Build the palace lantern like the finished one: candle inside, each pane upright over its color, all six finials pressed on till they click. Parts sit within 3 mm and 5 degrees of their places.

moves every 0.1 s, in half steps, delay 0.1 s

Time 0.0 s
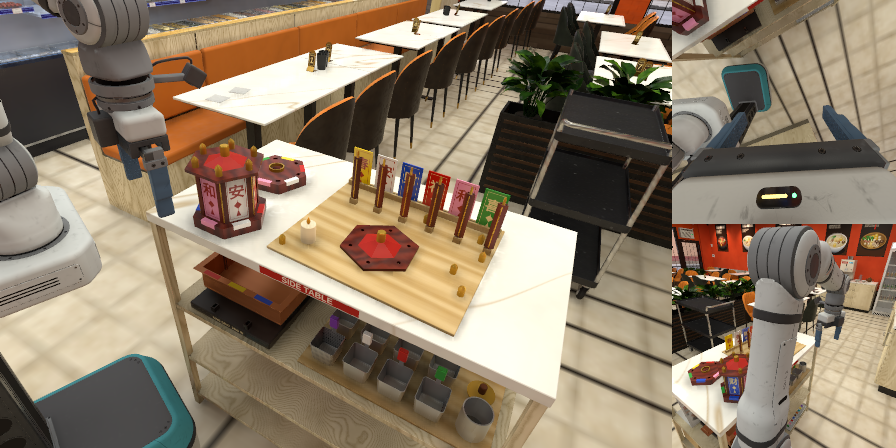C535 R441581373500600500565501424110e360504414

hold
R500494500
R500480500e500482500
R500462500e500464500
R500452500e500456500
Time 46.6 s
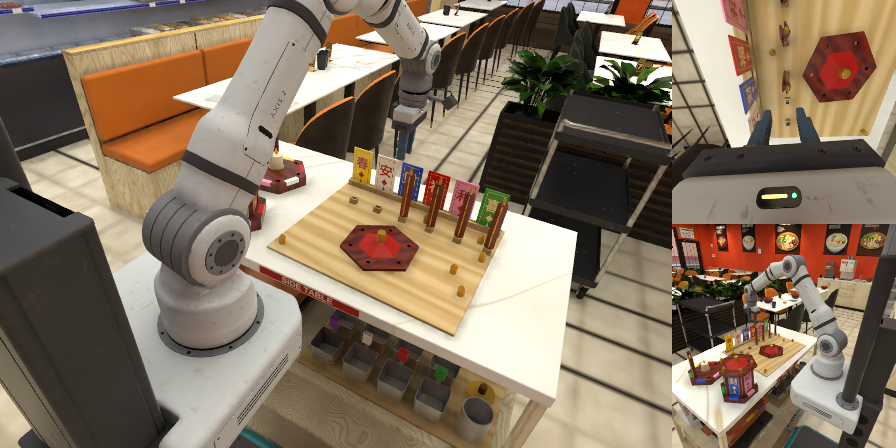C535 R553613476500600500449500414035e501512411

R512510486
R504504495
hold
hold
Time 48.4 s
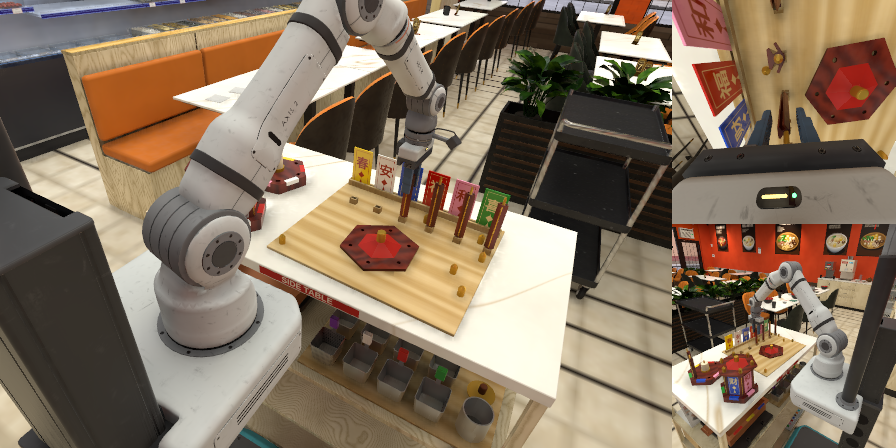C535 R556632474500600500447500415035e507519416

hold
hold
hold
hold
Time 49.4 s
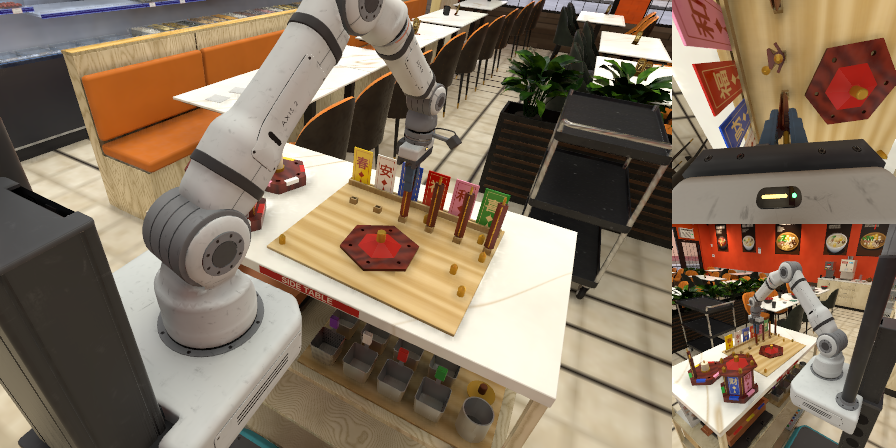C535 R556630474500600500447500415014e506518415

R485468505
R459478517500504500500
R428484528500508500500
R402488537500508500500
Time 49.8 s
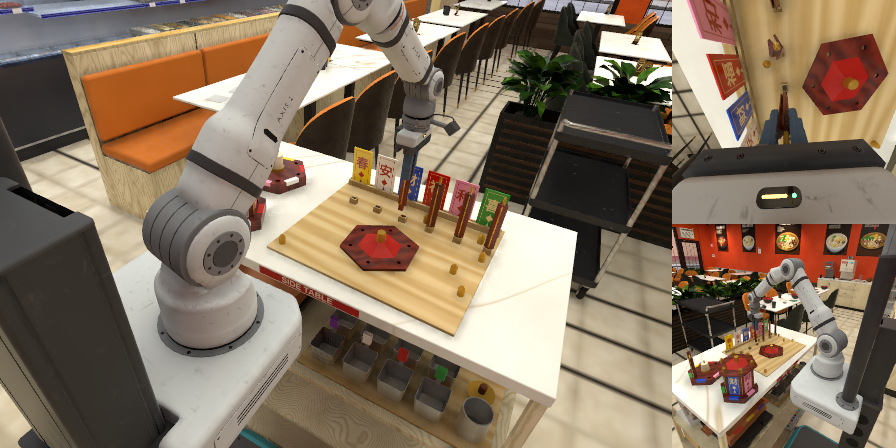C535 R552624476500600500446500416014e502515414

R391492543500508500500
R386494546500510500500
R386494546499510502500
R384494545500510503500
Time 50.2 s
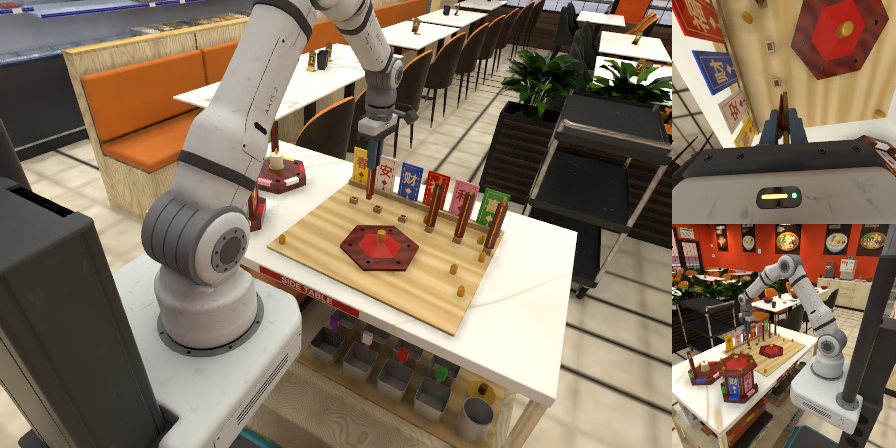C535 R526622486501600500440500420014e488511418

R385496544502510501500
R385494544502510501500
R384492545500510500500
R386494546500510500500
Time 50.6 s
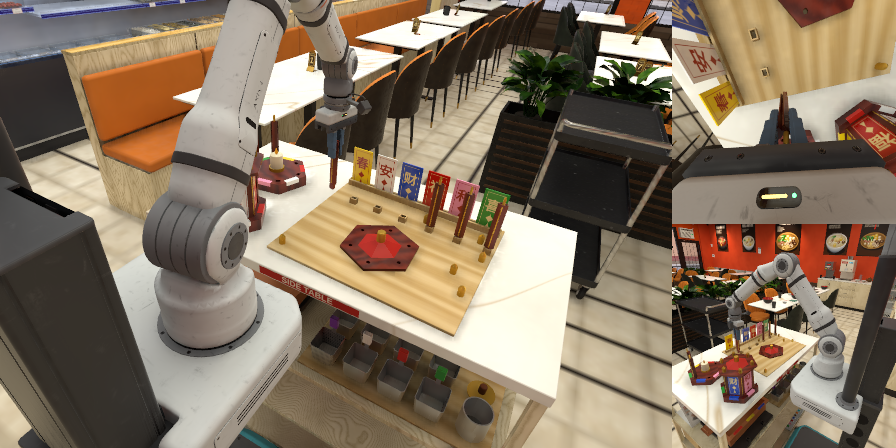C535 R505621494500600500435500424014e480510421

R386496546502510501500
R387494545502510501500
R385494544502510501500
R388494543502510501500
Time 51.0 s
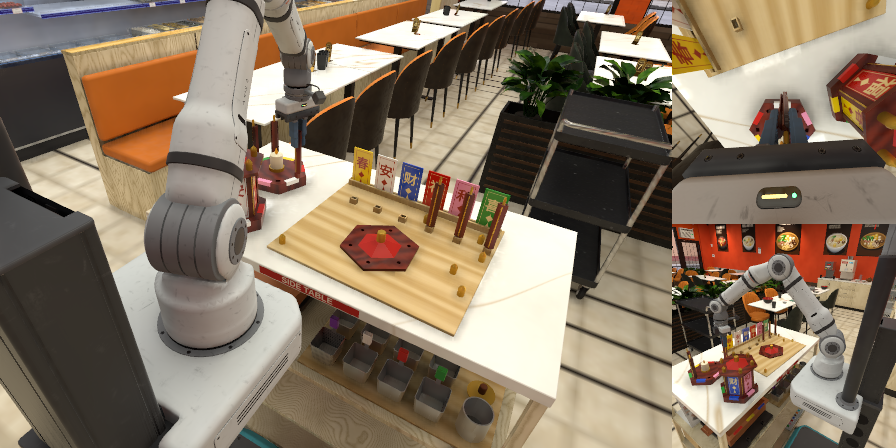C535 R477620505501600500429500430014e466513427

R392496542499508502500
R410500536499506502500
R431506528502506501500
R459512517502504501500
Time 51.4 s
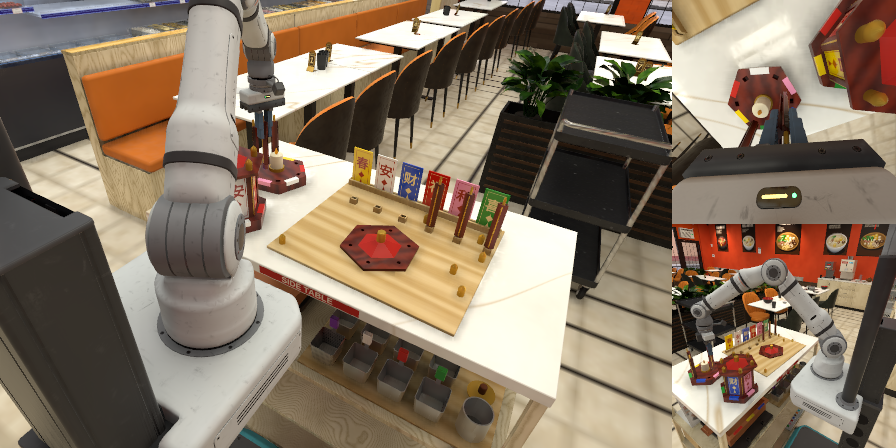C535 R455619514500600500425500434014e457517432

R481516507
R496512502
R500504500
hold
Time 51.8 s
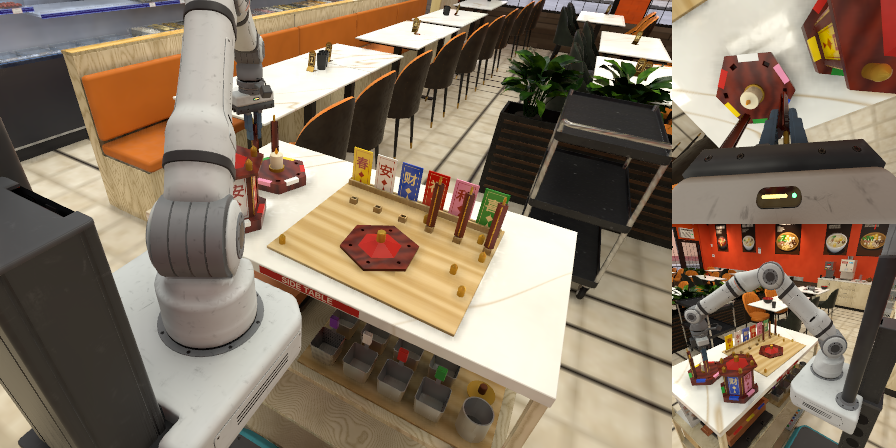C535 R451622515500600500424500435014e456519433

hold
hold
hold
hold
R501512498
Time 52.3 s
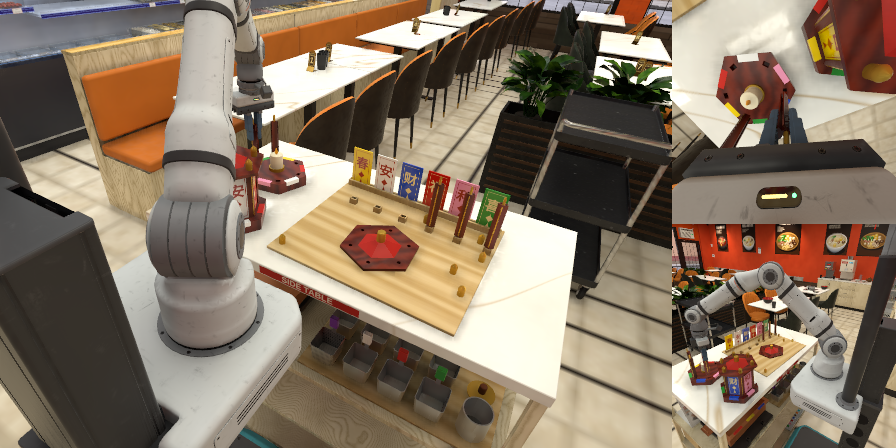C535 R451622515500600500424500435014e456519433

R501524498
R501528498
R500524500
R500524500
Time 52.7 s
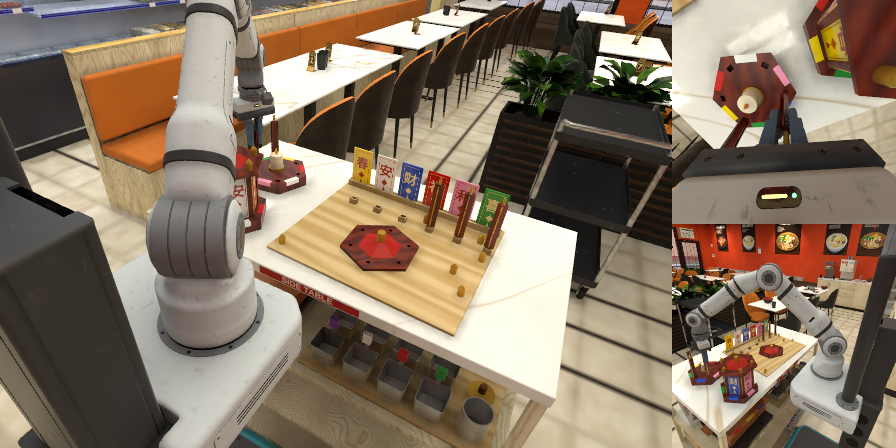C535 R452627515500600500424500435014e456521435

R500524500
R500516500
hold
hold
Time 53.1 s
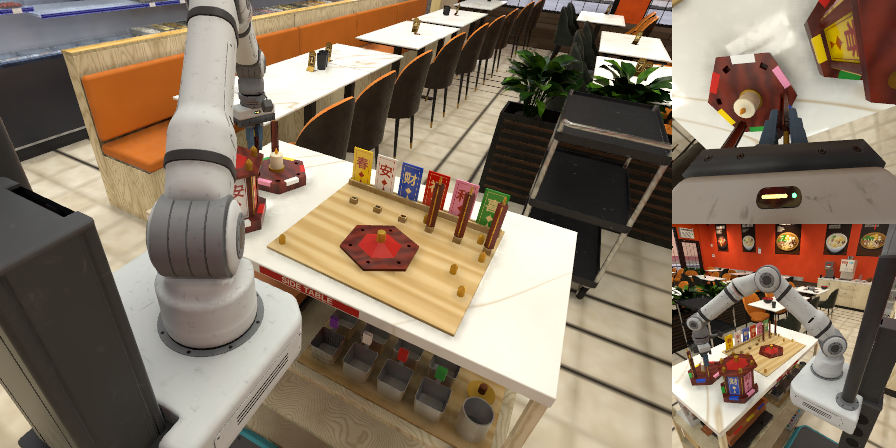C535 R452631515500600500424500435014e456522436

R500500500500500500515
hold
hold
hold
hold
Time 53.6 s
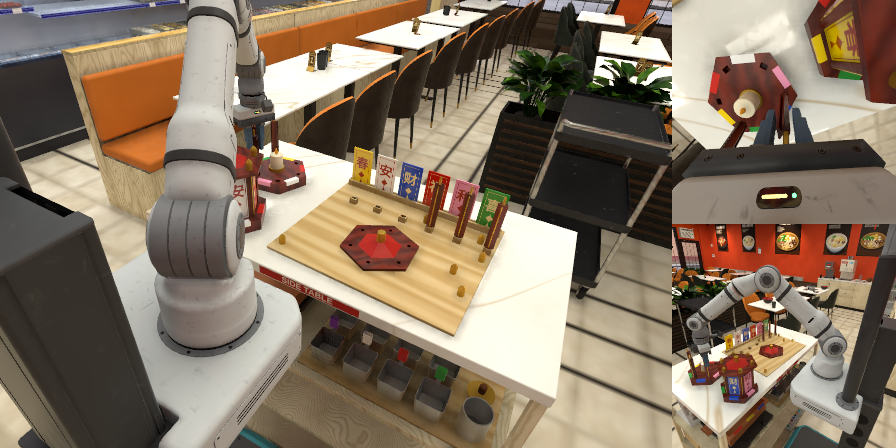C535 R452631515500600500424500435029e456522436

hold
R500480500
R500462500
R500454500
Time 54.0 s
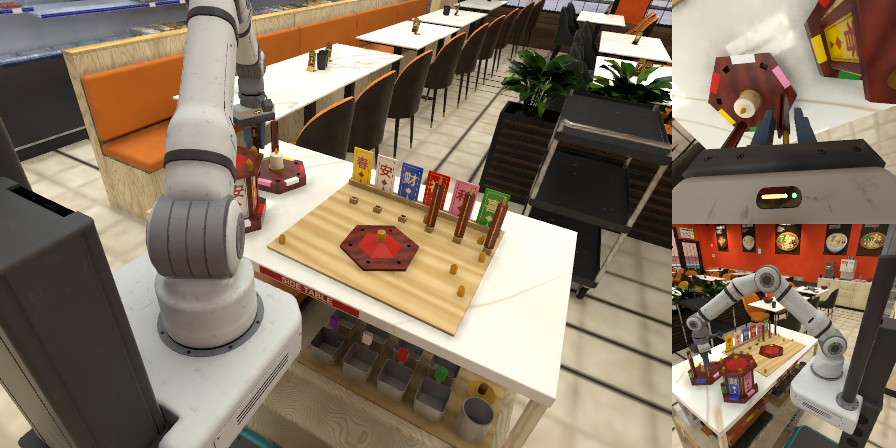C535 R452628515500600500424500435029e456521435

R501454498
R509464492
R521476479
R545484457500496500500
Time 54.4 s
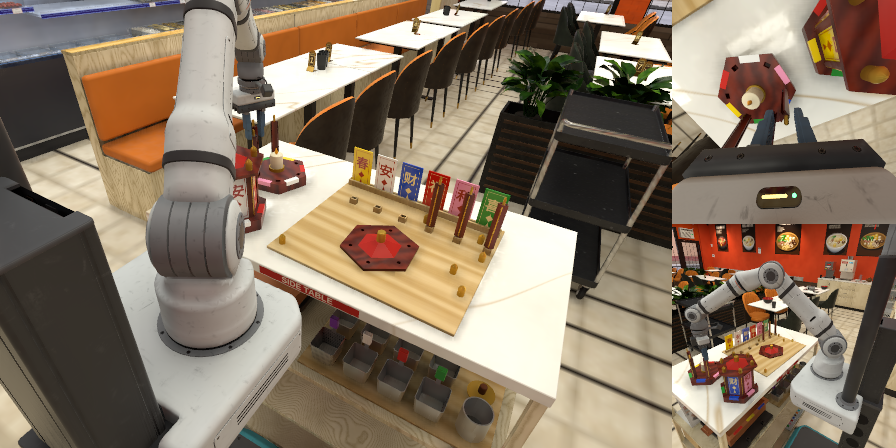C535 R453620514500600500424500435029e457516431

R568488437500494500506
R582490423500492500500
R589492419500492500500
R594496422498492499500
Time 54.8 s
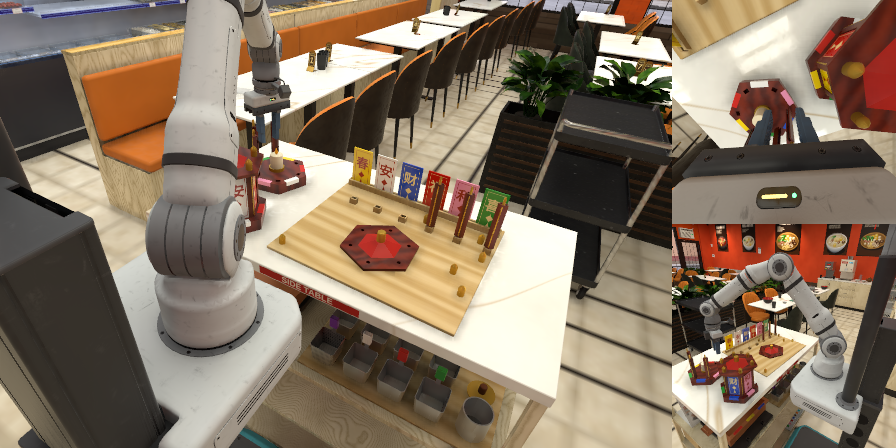C535 R468617500500600500427500432035e465507420

R598496429498492499500
R602496435498492499500
R605494437500492500500
R606494441500492500500
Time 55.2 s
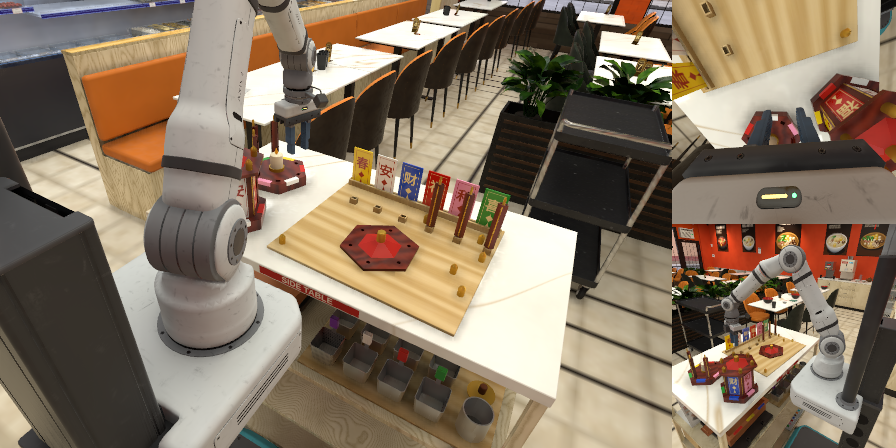C535 R489617485500600500431500427035e473503410

R610494447498492499500
R611496451498492499500
R613496455498490499500
R615494459498490499500
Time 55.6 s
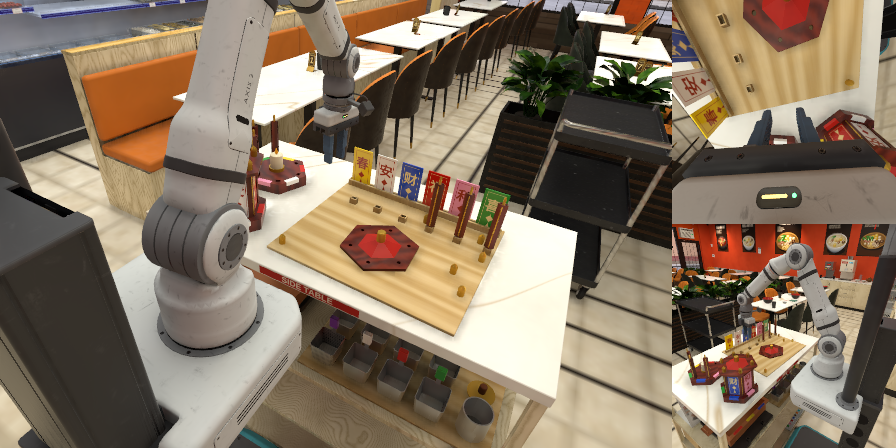C535 R513615474499600500436500423035e482502405

R617496463498492499500
R618496470500492497500
R619496476500492497500
R619494482500492500500
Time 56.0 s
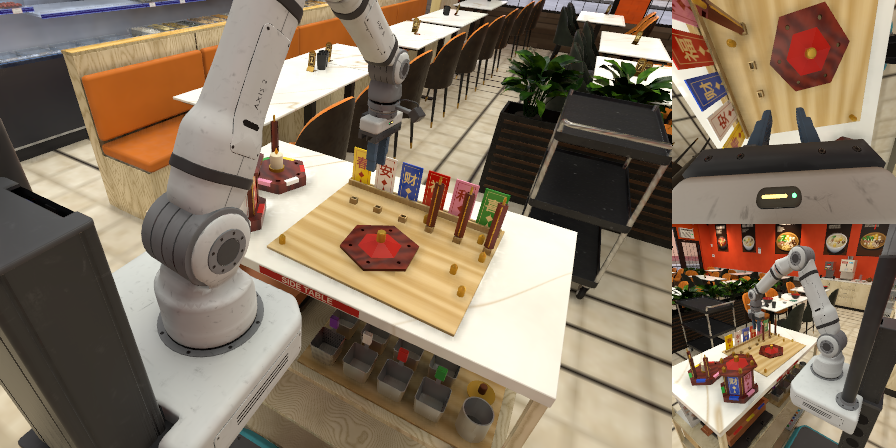C535 R539614467500600500441500419035e493505404

R618496489500492500500
R610500492498494499500
R596502493498494499500
R569504494
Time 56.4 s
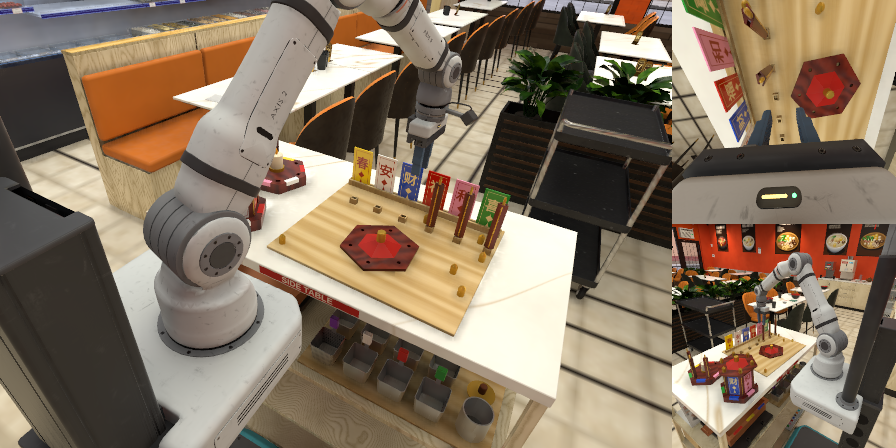C535 R563614464499600500446499416035e506512407

R544508495501498498500
R520506499
hold
hold
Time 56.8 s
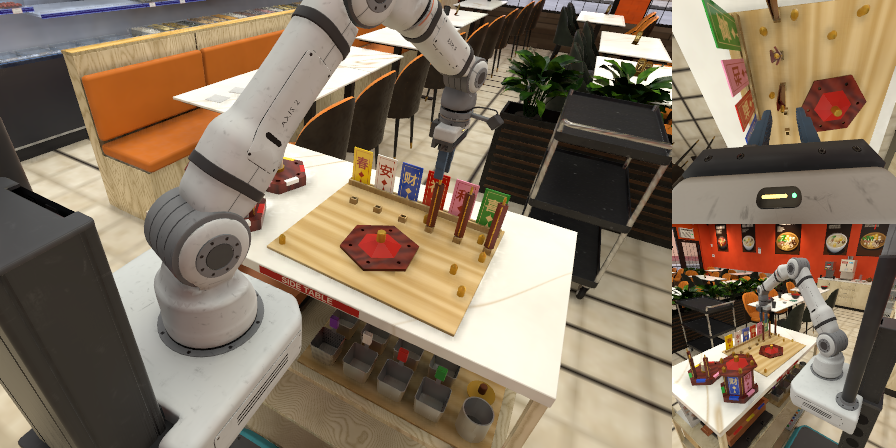C535 R571615464500600500447500415035e510515407

hold
hold
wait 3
R502520501
R503544503
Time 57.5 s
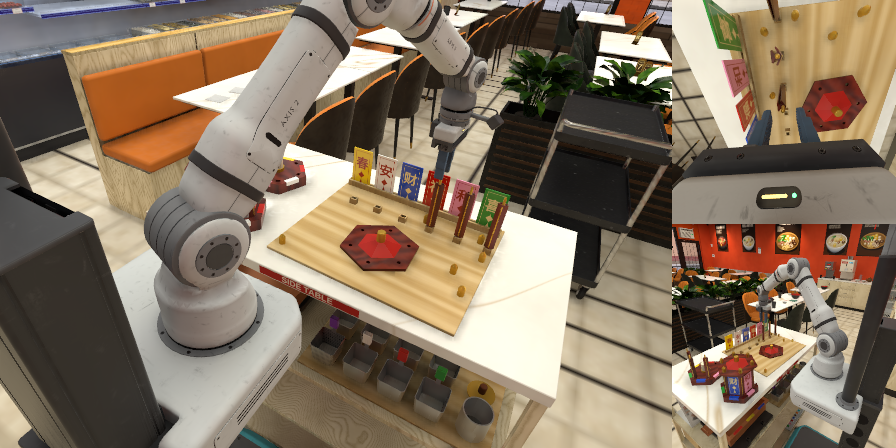C535 R571615464500600500447500415035e510515407

R505562504
R505564504
R502554501
R500538500
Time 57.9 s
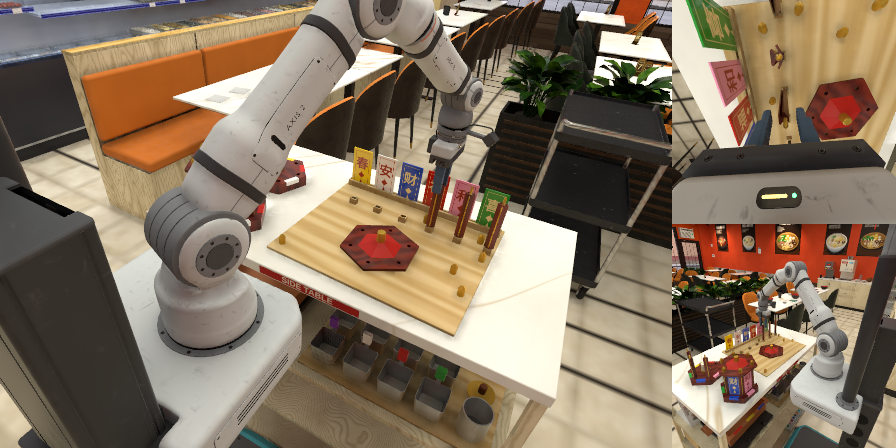C535 R572628464500600500447500415035e514521411

R498520499
hold
hold
hold
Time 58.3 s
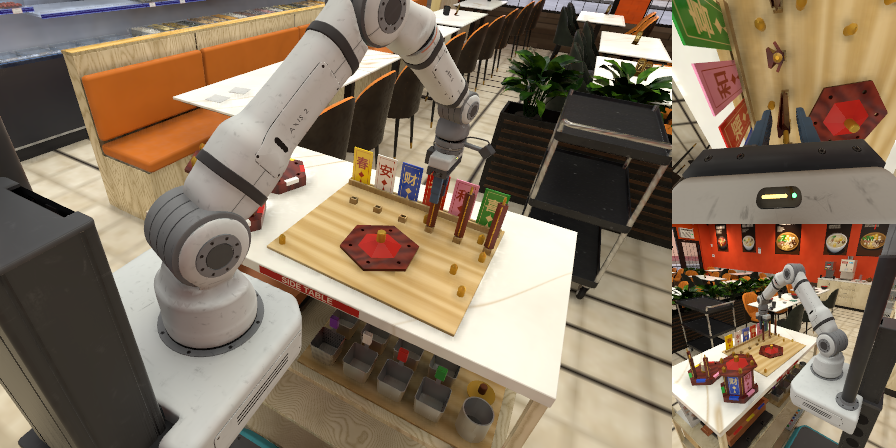C535 R572632464500600500447500415035e515522412

R500500500500500500472
hold
hold
hold
hold
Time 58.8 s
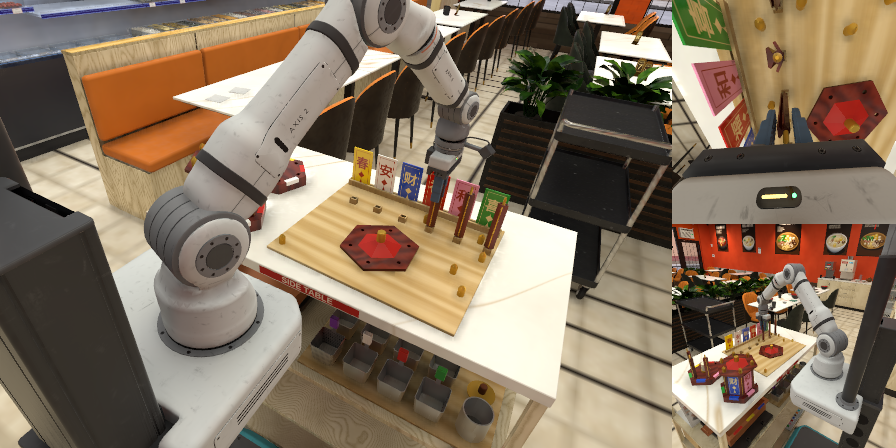C535 R572632464500600500447500415018e515522412

hold
hold
hold
R500480500
R500462500500498500500
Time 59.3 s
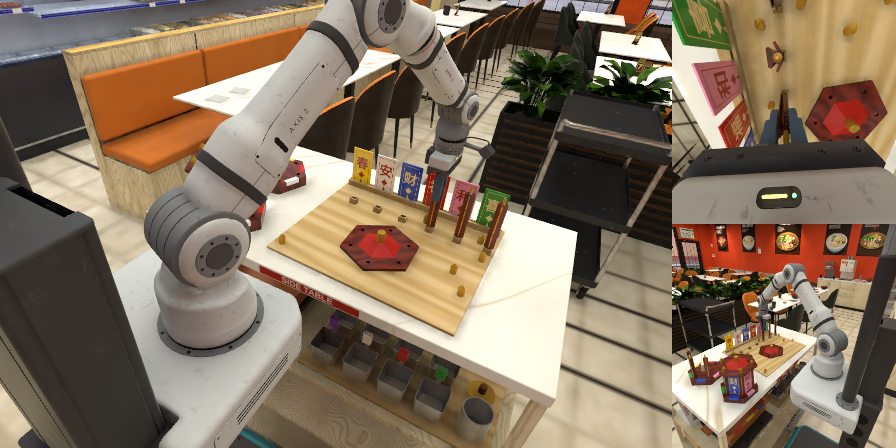C535 R572632464500600500447500415014e515522412

R495448503500496500500
R486446509500488500500
R464454527500468500500
R440466548500448500500
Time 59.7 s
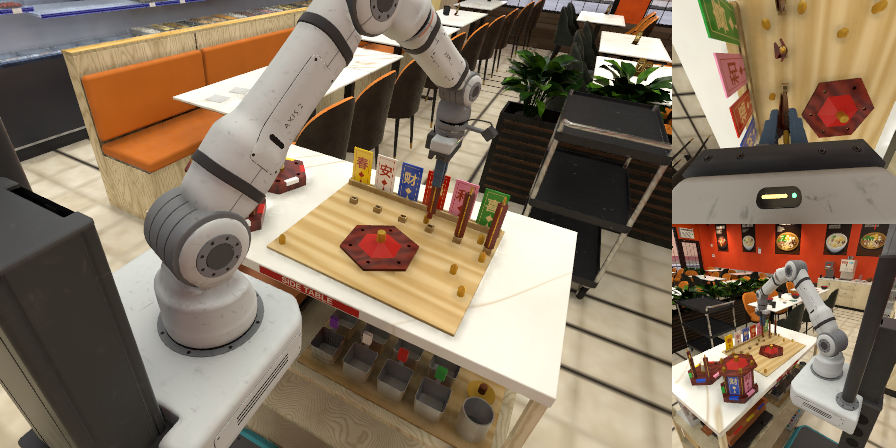C535 R570621466500600500454500411014e511518410

R418480564500432500500
R409492572500422500500
R405498573500418500500
R403500575500418500500
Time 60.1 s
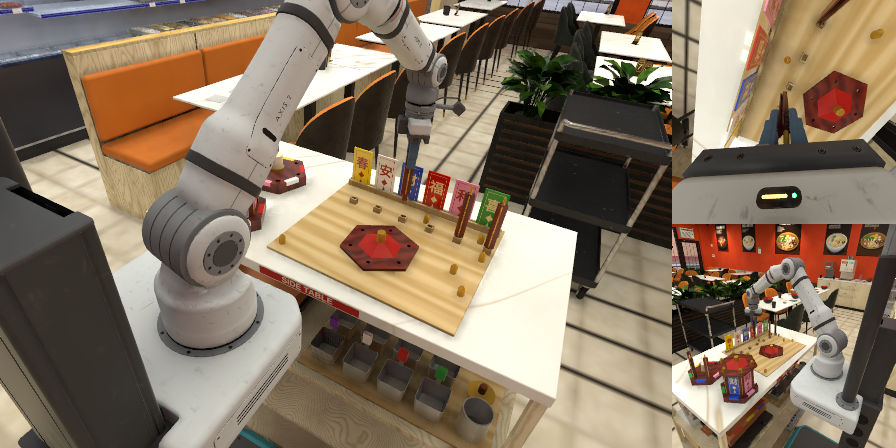C535 R550618482500600500512500401014e500515416

R403500575500418500500
R406502575499416502500
R406500575499416502500
R405500576500418500500
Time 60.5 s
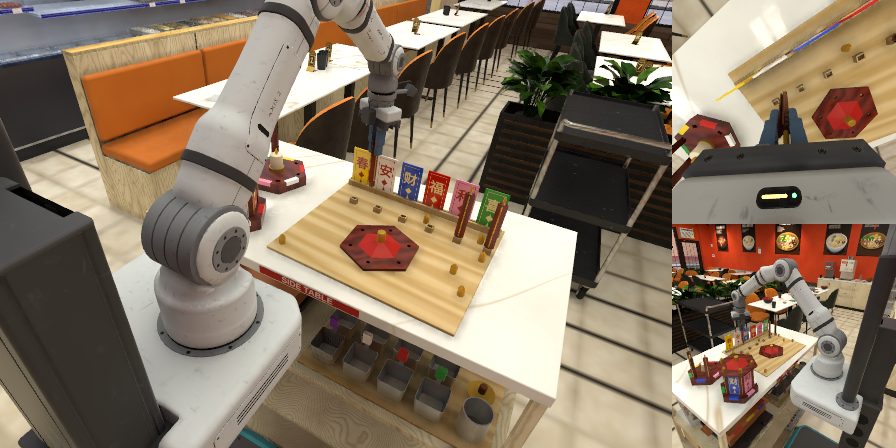C535 R529618498500600499568499427014e491517424

R403500575500418500500
R405500573502418501500
R405500573502418501500
R405500573500416500500
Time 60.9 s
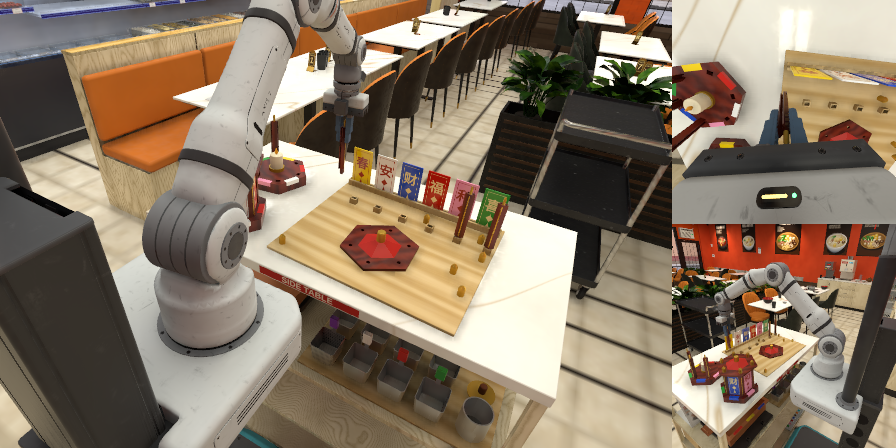C535 R508618514500600500598500479014e482522433

R405500573500416500500
R407500573500420500500
R415502567500428500500
R426502558502436501500
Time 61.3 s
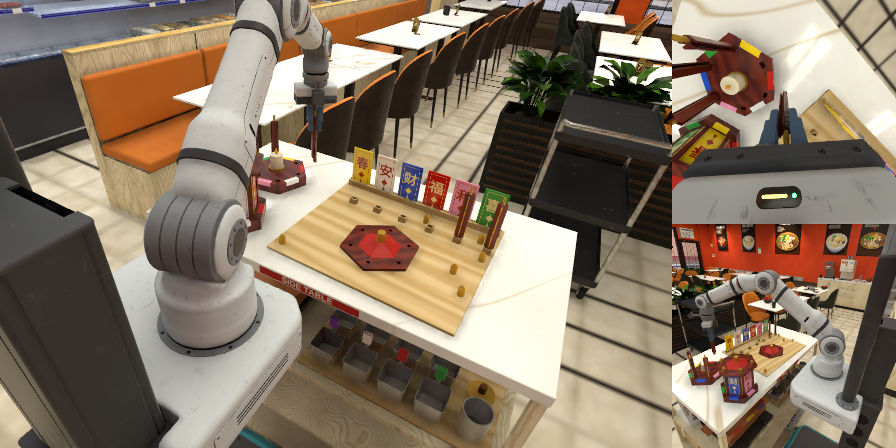C535 R488618529501600499593500538014e473531442

R442504545502448501500
R457508531500462500500
R476514519500478500500
R488516511500490500500
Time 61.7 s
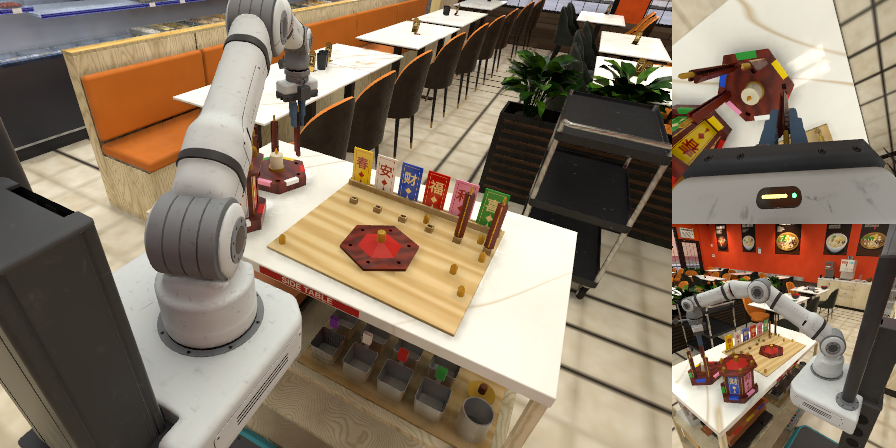C535 R478620537500600500577500563014e469538447

R497510503
hold
hold
hold
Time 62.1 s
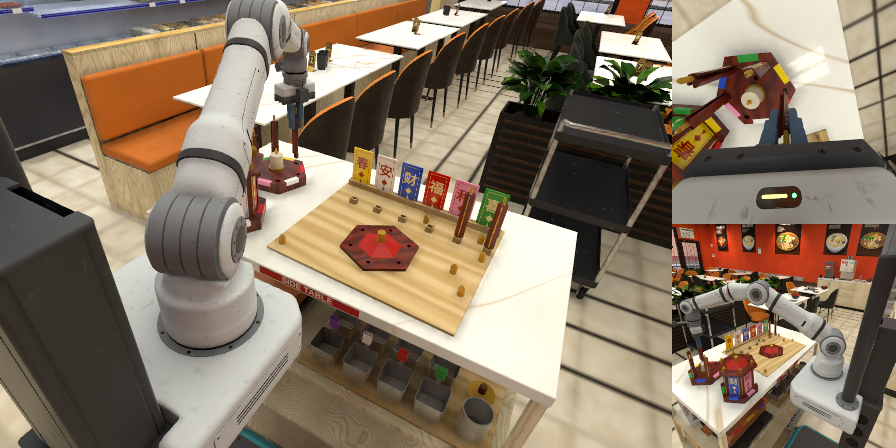C535 R478622537500600500577500564014e469539448

hold
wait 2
R500514500
R499528502
R499530502
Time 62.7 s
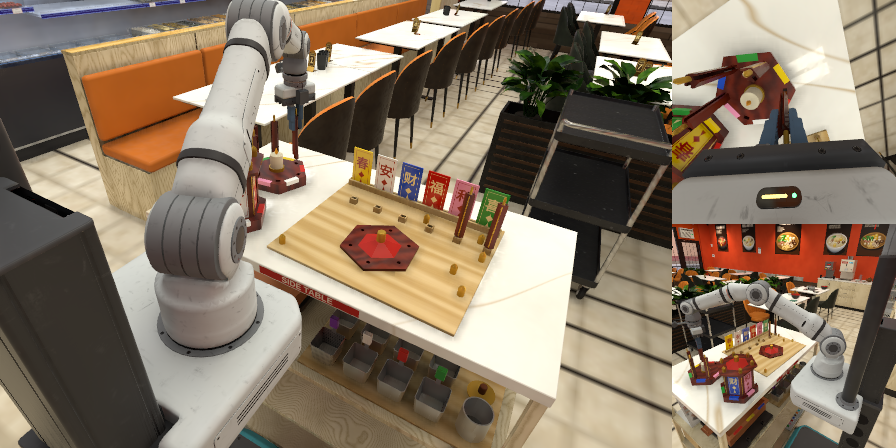C535 R478625538500600500577500564014e469540449

R500524500
R501524498
R501524498
R500516500
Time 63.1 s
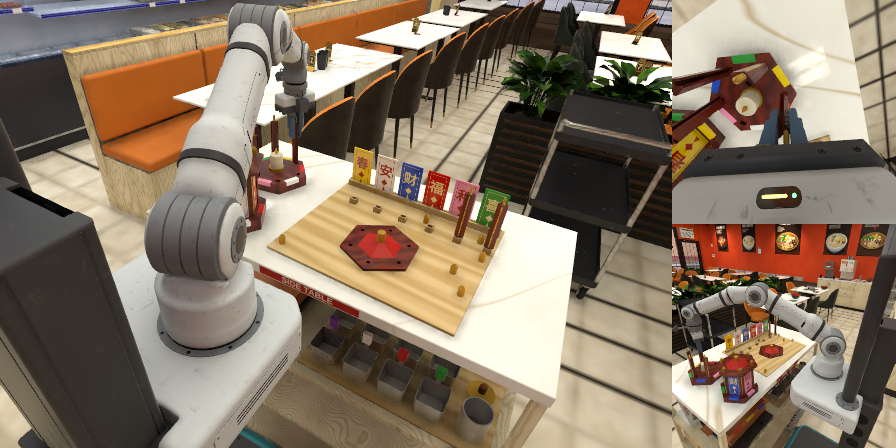C535 R478630538500600500577500564014e469542450

hold
hold
R501502498500500500515
hold
hold
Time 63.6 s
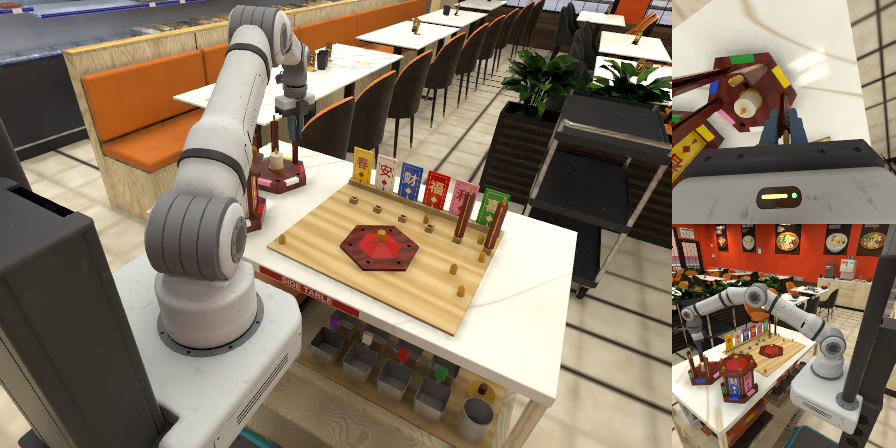C535 R478631538500600500577500564014e469542450

hold
hold
hold
hold
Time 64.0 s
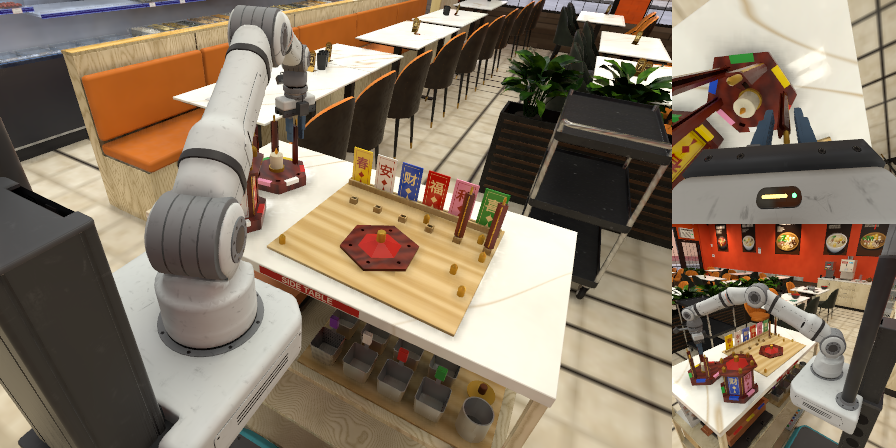C535 R478631538500600500577500564029e469542450

hold
R498480499
R498462499
R500452500
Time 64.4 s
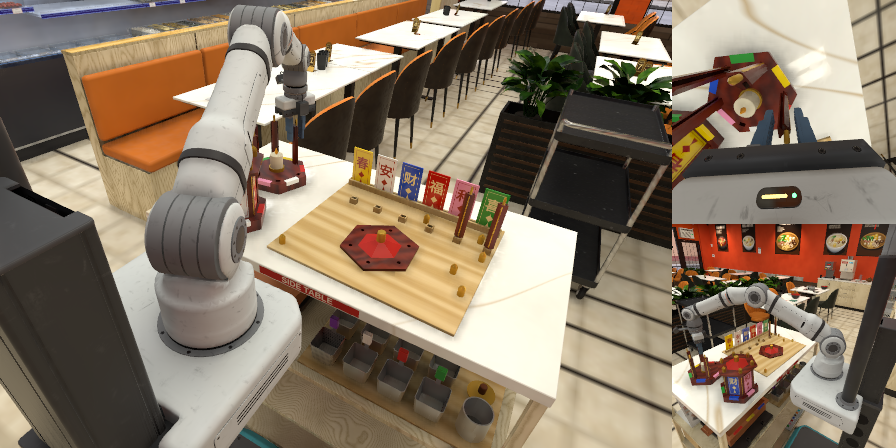C535 R478628538500600500577500564029e469540449

R501454498
R512464492500498500500
R526474480
R552482458500496500500
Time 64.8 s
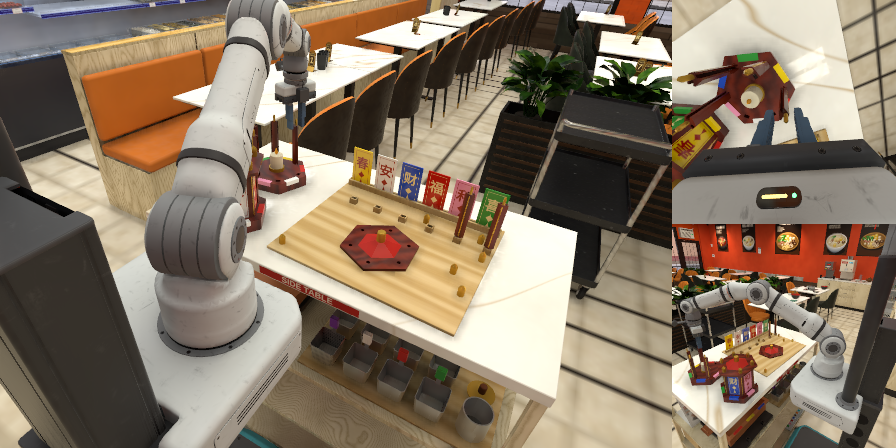C535 R480620536500600500576500565029e470536446

R577488439500494500506
R594492428500492500500
R598494424500492500500
R598494424500492500500
